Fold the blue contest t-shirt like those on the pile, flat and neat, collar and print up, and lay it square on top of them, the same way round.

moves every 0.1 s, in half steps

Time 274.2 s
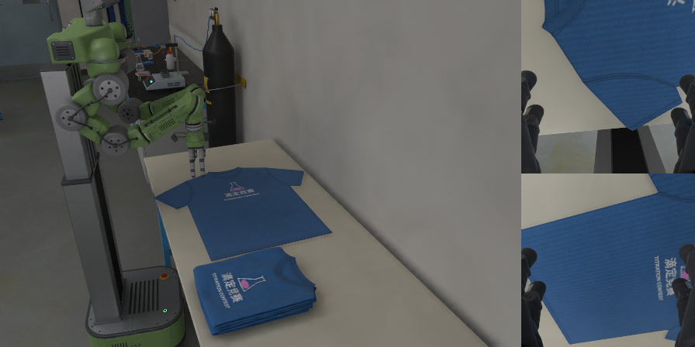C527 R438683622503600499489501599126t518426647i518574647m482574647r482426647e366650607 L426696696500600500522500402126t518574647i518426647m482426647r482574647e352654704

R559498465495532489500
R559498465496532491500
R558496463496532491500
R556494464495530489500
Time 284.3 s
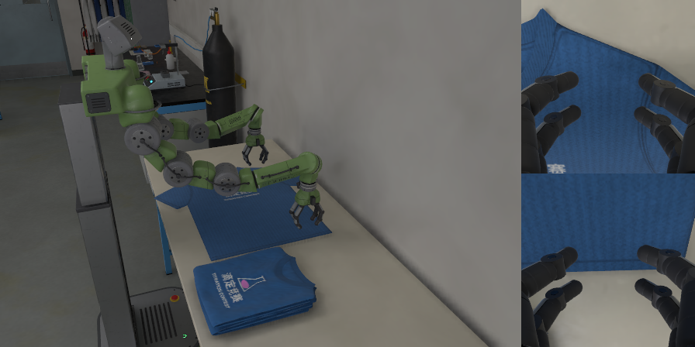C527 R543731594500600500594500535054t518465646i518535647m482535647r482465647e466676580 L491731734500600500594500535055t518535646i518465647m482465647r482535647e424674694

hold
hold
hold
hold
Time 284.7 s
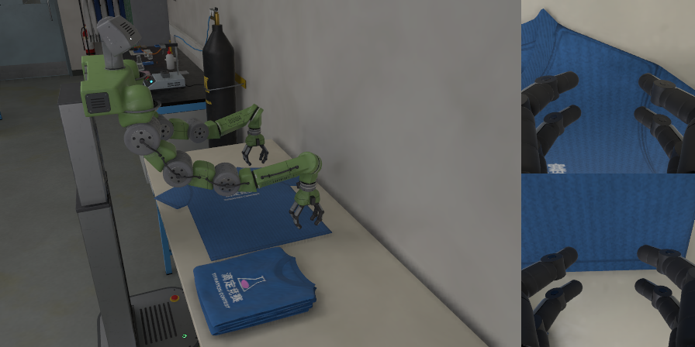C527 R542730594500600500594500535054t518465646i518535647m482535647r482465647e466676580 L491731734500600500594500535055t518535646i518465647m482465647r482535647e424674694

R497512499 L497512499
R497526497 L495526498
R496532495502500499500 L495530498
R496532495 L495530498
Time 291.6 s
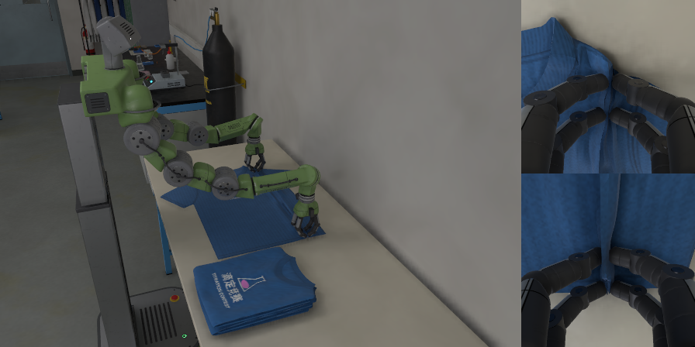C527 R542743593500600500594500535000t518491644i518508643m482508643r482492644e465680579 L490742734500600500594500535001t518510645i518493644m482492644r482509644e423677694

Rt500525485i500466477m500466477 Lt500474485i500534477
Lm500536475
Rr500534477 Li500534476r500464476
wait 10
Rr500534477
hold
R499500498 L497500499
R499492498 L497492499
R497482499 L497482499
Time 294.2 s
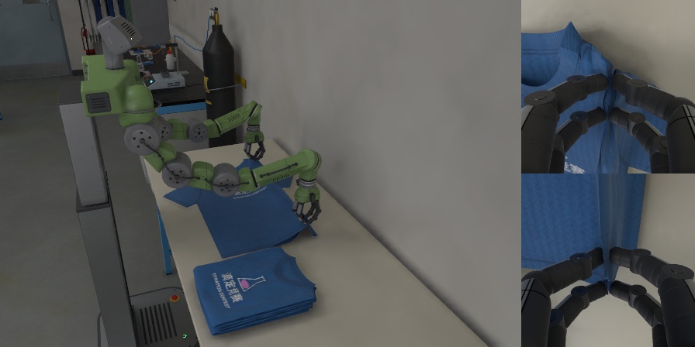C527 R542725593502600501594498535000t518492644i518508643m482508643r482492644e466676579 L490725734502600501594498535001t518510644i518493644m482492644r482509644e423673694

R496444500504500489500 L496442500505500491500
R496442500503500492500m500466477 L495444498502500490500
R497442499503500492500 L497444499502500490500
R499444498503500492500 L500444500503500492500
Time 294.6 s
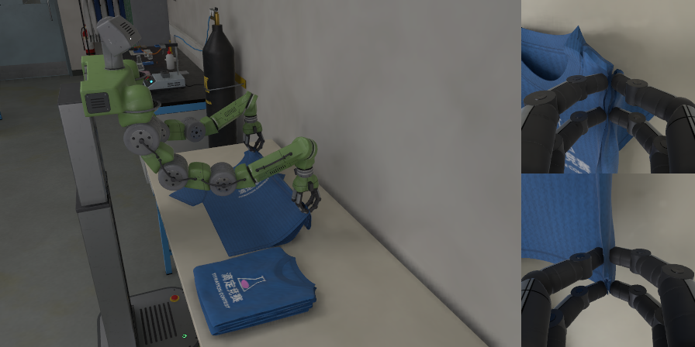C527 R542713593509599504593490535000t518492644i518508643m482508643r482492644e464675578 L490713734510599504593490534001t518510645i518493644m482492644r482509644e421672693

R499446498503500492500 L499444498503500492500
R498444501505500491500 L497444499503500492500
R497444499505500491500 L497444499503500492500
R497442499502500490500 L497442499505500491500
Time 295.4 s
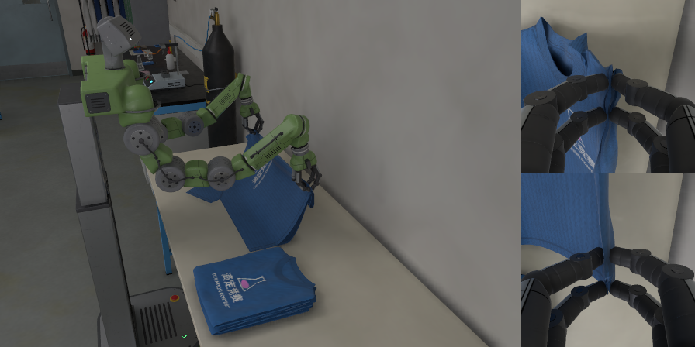C527 R543689593523597509591475534000t518492644i518508644m482508643r482492643e463669577 L491689734523597508591476534001t518510645i518493643m482492644r482509644e419666693

R499466498 L497466499
hold
R497498499
hold
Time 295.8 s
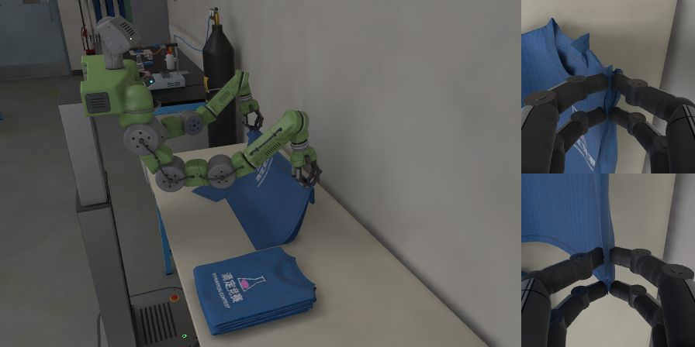C527 R543686593524597509591474534000t518492644i518508644m482508643r482492643e463667577 L491686734524597509591475534001t518510645i518493643m482492644r482509644e419664693

L497498499
hold
hold
hold
hold
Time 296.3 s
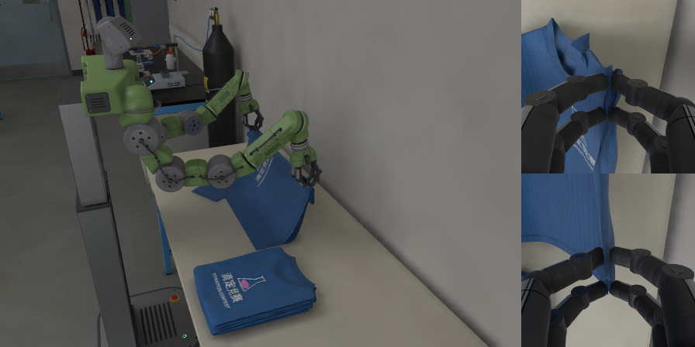C527 R543686593524597509591474534000t518492644i518508644m482508643r482492643e463667577 L490686734524597509591475534001t518510645i518493643m482492644r482509644e419664693

hold
hold
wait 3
R497494499 L497494499
R497486499e500484500 L497486499e502488499
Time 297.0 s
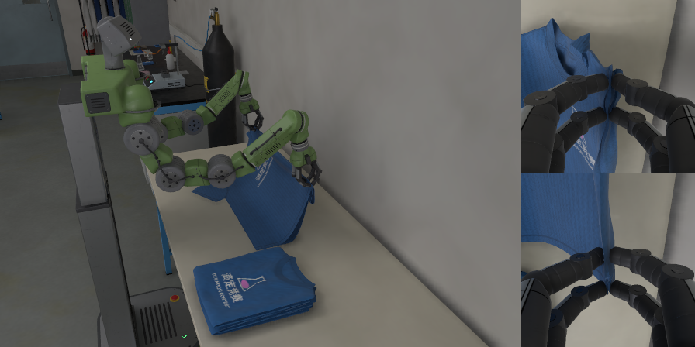C527 R543685593524597509591474534000t518492644i518508644m482508643r482492643e463666577 L491685734524597509591475534001t518510645i518493643m482492644r482509644e419664693

R497474499e498472501 L497474499e500474500
R497460497e500462500 L496462500e500462500
R497452497e502454499 L496452500e503454501
R497442499e503448501 L497442499e503446501
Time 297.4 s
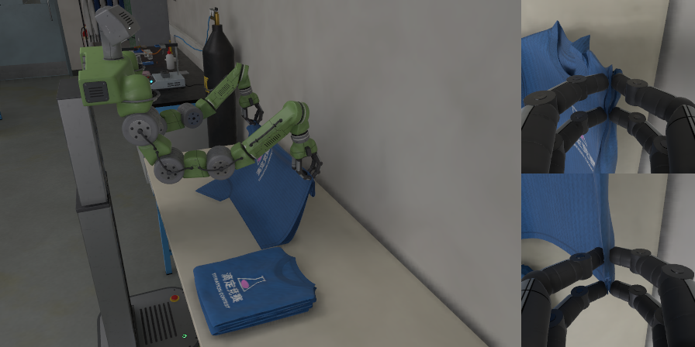C527 R543676593524597509591474534000t518492644i518508644m482508643r482492643e463658577 L490676734524597509591475534001t518510645i518493643m482492644r482509644e419656693

R497440499e504446500 L497438499e505444502
R497444499e503448501 L497444499e504450500
R497452499e503454501 L497452499e503456501
R497456499e503460501 L497458499e502458499
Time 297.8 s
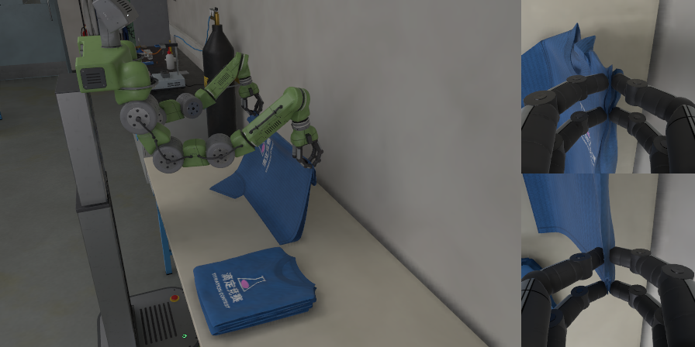C527 R543665593524597509591475534000t518492644i518508644m482508643r482492643e463647577 L490665734524597509591475534001t518510645i518493643m482492644r482509644e419645693

R497458499e503460501 L497458499e502460499
R497456499e503458501 L497458499e503460501
R497456499e503458501 L497456499e503458501
R497456499e503460501 L497456499e502460499
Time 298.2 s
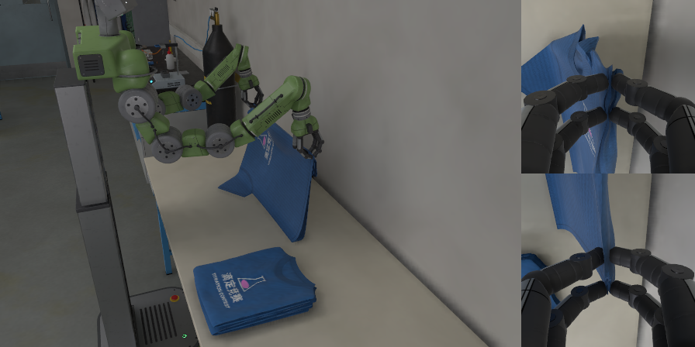C527 R543656593524597509591474534000t518492644i518508644m482508643r482492643e463638577 L491656734524597509591475534001t518510645i518493643m482492644r482509644e419635693

R497460497e500462500 L497460499e502462499
R497460497e500462500 L497462499e502462499
R497466499e500466500 L496466500e500466500
R496478500e501478502 L496476500e499476498
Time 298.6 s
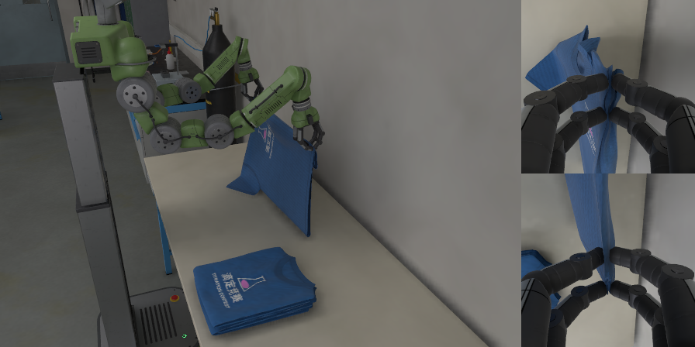C527 R543649593524597509591474534000t518492644i518508644m482508643r482492643e463629577 L490649734524597509591475534001t518510645i518493643m482492644r482509644e419627693

R496490500e499490503 L497490499502500499500
hold
hold
L497496499
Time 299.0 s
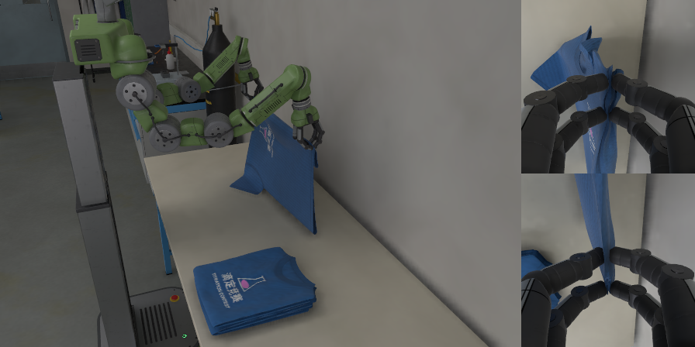C527 R543648593524597509591474534000t518492644i518508644m482508643r482492643e462628577 L491648734524597509591474533001t518510645i518493643m482492644r482509644e418626693

hold
hold
R499492498501500497500 L498492501499500498500
R503488501502500495500 L503486501500500496500
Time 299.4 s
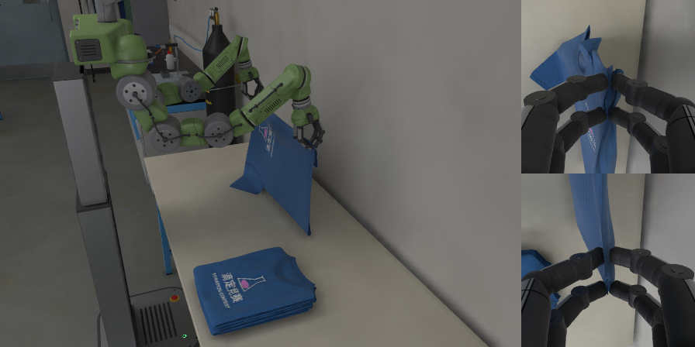C527 R543647593525596510590473534000t518492644i518508644m482508643r482492643e462628577 L491647734525596509590473533001t518510645i518493643m482492644r482509644e418626693

R510480502503500492500 L508480503503500492500
R516472506504500489500 L515472504506500489500
R521462508506500484500 L521462508506500484500
R524456509507500481500 L525456511505500482500r500464475
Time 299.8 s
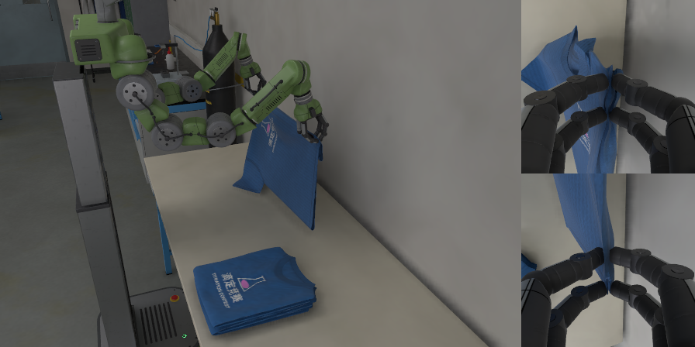C527 R548641595534593513587464533000t518492644i518508644m482508644r482492643e464628577 L496641736534593513588464532001t518510645i518493643m482492644r482509644e419626693

R528450509508500479500 L527450512506500480500
R532448512509500476500 L530448513510500478500
R532444512509500476500 L532444512509500476500
R532442512509502476500 L534442511508500474500i500534477
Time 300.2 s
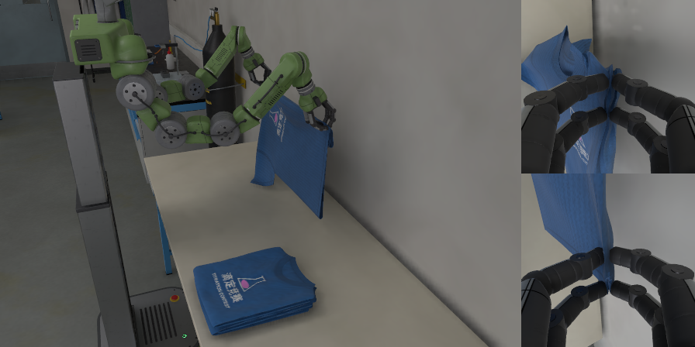C527 R556629598549585518580448530000t518492644i518508644m482508644r482492643e467627578 L504629739548586518580448530001t518510645i518493643m482493644r482509644e422624695

R534444513509502476500 L534442513508500474500
R533446514509500476500 L533446514509500476500
R529450511509500476500 L530450513508500479500
R526454508508500479500 L526454510509500481500
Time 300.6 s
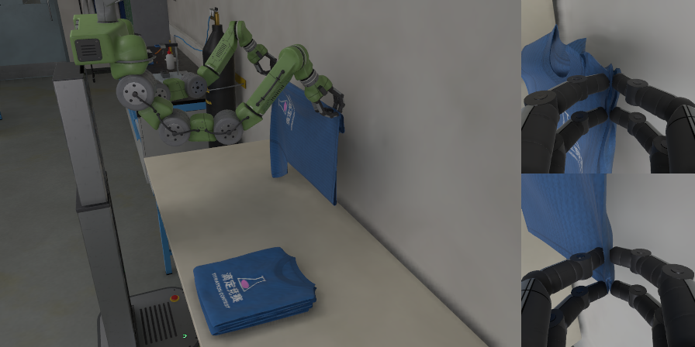C527 R564618601562575523570433525000t518492644i518508644m482508644r482492643e470626578 L512618742562575523571434526000t518510645i518493643m482493644r482509645e424623697

R521462508506500484500 L521462508508500483500
R518468505505500487500i500465476 L515468504504500485500t500474484
R511478504504500489500 L509476505502500490500
R504486500 L503486503502500495500
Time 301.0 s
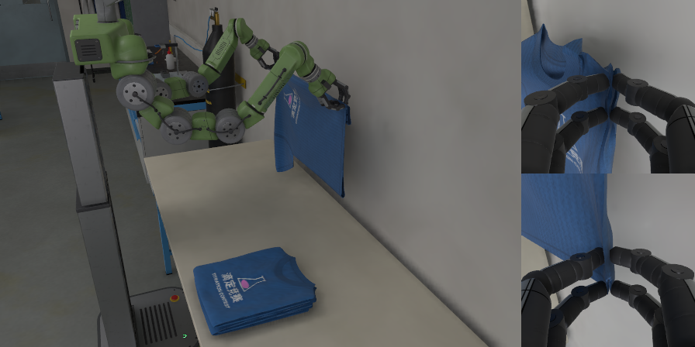C527 R568612603568568525564427523000t518492644i518508644m482509644r482492643e472625578 L516612744568569525565428524000t518510645i518494643m482493644r482509645e426622698

R500492500501500497500 L500494500
L497498499501500497500
hold
hold
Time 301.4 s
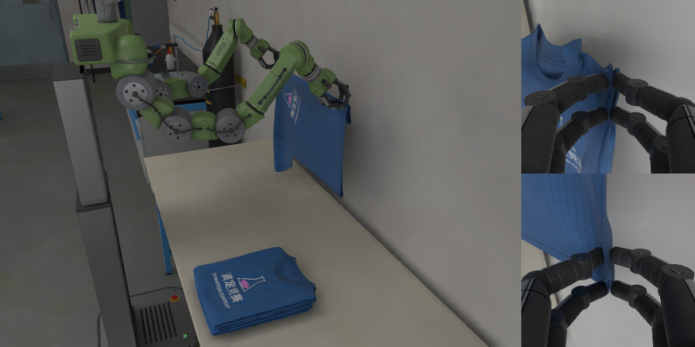C527 R569612603569568525564427523000t518492644i518508644m482509644r482492643e472625578 L516612744569568525564427524000t518510645i518494643m482493644r482509645e425622698

hold
hold
hold
R495498498 L495496498
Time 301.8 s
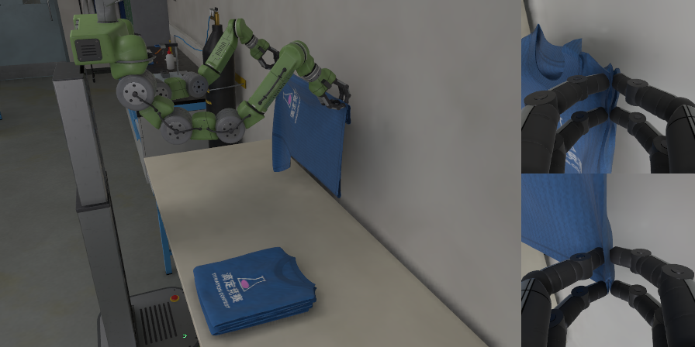C527 R569612603569568525564427523000t518492644i518508644m482509644r482492643e472625578 L516612744569568525564427524000t518510645i518494643m482493644r482509645e425622698

hold
R497496497
L497498499
hold
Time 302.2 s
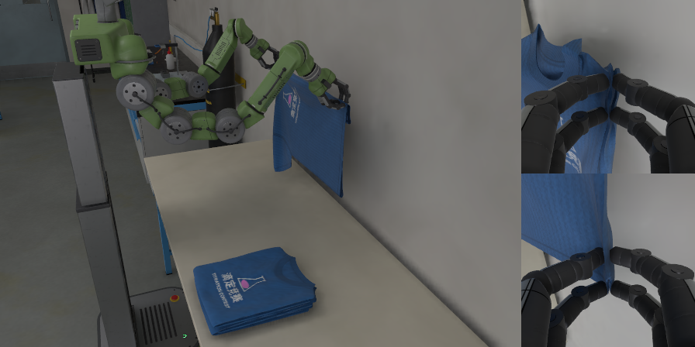C527 R568612602569568525564427523000t518492644i518508644m482509644r482492643e472625578 L516612744569568525564427524000t518510645i518494643m482493644r482509645e425622698

hold
hold
hold
hold
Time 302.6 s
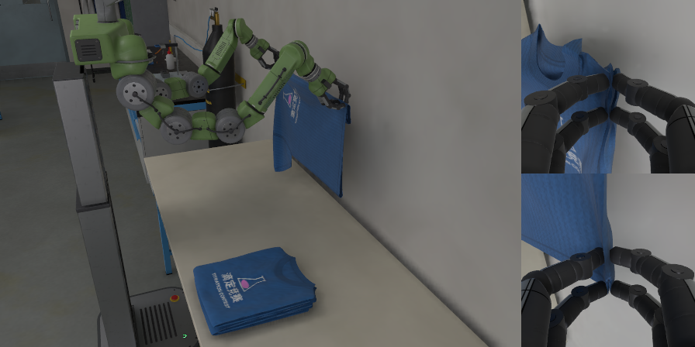C527 R568612602569568525564427523000t518492644i518508644m482509644r482492643e472625578 L516612744569568525564427524000t518510645i518494643m482493644r482509645e425622698

hold
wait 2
R489512496 L490512498
R484528494 L484526494499500503500
R483532492499500503500 L483532492
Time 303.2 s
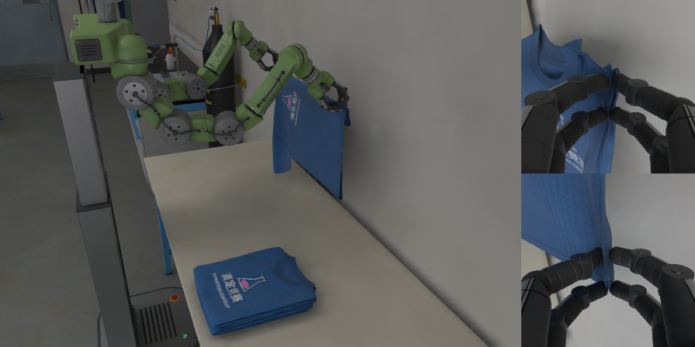C527 R567615602569568525564427523000t518492644i518508644m482509644r482492643e470628578 L515615743568569525565427524000t518510645i518494643m482493644r482509645e424625697

R481530493 L481530493
R474530490499500503500 L472530491499500503500
R463530486499500503500 L463528486
R458528486499500503500 L460528485499500503500
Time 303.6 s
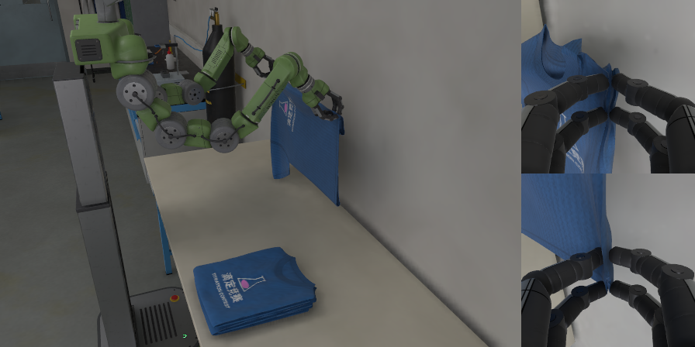C527 R562622600567570525565428524000t518492644i518508644m482509644r482492643e466634577 L509622741567570524566429524000t518510645i518494643m482493644r482509645e420631695

R458528486499500503500 L459526483499500503500
R459528483500500504500 L459528483497500503500
R459528483498500505500 L460528485498500505500
R460528485 L461530487
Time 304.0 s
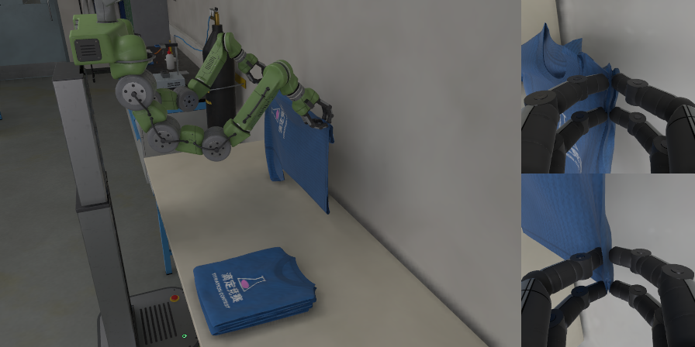C527 R554628597566571524567430524000t518492644i518508644m482509644r482492643e460640575 L502628738566572524567430525000t518510645i518494643m482493644r482509645e414638692

R462528484499500503500 L460528485499500503500
R462530484498500505500 L460532485498500505500
R463534486498500505500 L461532487498500505500
R461536487498500505500 L461536487498500505500
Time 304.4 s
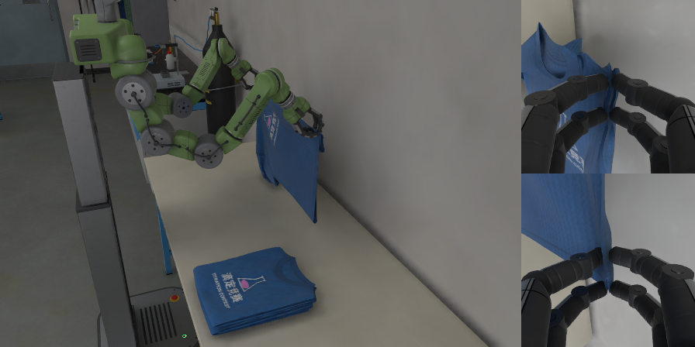C527 R545636594564574523569432525000t518492644i518508644m482509644r482492643e453646573 L493636735563574523570433526000t518510645i518494643m482493644r482509645e408644689

R461534487498500505500 L463536486498500505500
R463534486498500505500 L463534486498500505500
R463536486498500505500 L463534486498500505500
R462536484498500505500 L463536486498500505500
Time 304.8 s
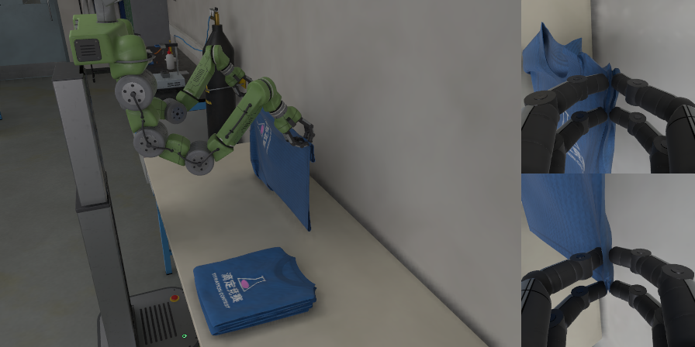C527 R537644591561576522571435526000t518492644i518508644m482509644r482492643e445652572 L485644732560577522572436526000t518510645i518493643m482493644r482509645e401649685

R462536484498500505500 L461536487498500505500
R463534486500500504500 L461536487498500505500
R463534486500500504500 L463534486
R463536486498500505500 L462534484497500503500
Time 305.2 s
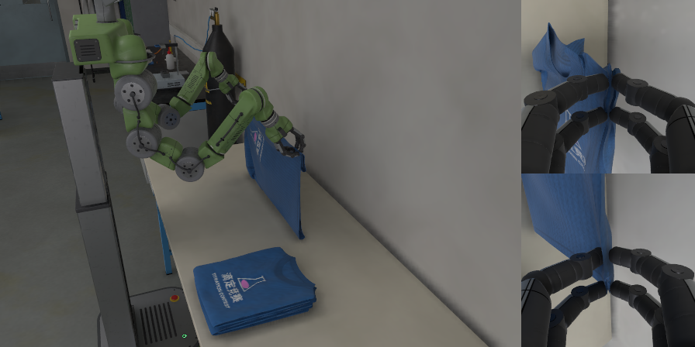C527 R529652588558578522574438527000t518492644i518508644m482508644r482492643e437657570 L477652729558579521574438527000t518510645i518493643m482493644r482509645e394654681

R463536486498500505500 L462536484498500505500
R463536486498500505500 L463536486498500505500
R462536484498500505500 L463536486498500505500
R462534484498500505500 L463536486498500505500
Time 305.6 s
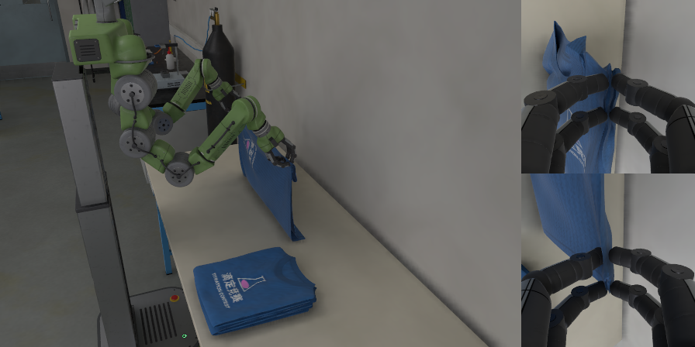C527 R521661585555581520576441528000t518492644i518508644m482508644r482492643e429661569 L469660726555581520576442528000t518510645i518493643m482493644r482509645e387658676

R463534486498500505500 L463534486498500505500
R463536486498500505500 L463534486498500505500r500463475
R463536486498500505500 L463536486498500505500
R463536486498500505500 L461536487498500505500
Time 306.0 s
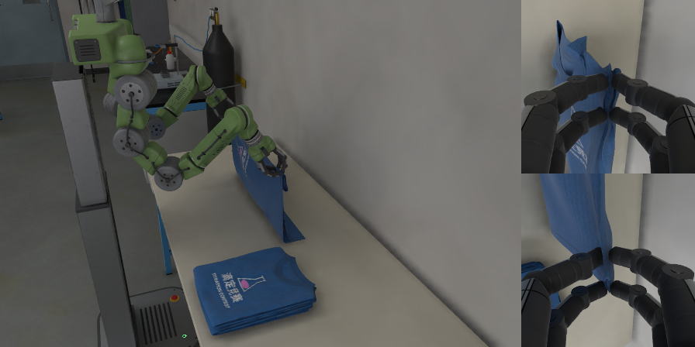C527 R514668582552583519578444529000t518492644i518508644m482508644r482492643e420665569 L462667723552583519578444529000t518510645i518493643m482493644r482509645e380661671

R466532487 L464534488498500505500
R479520492499500503500 L479520492
R492506497
hold
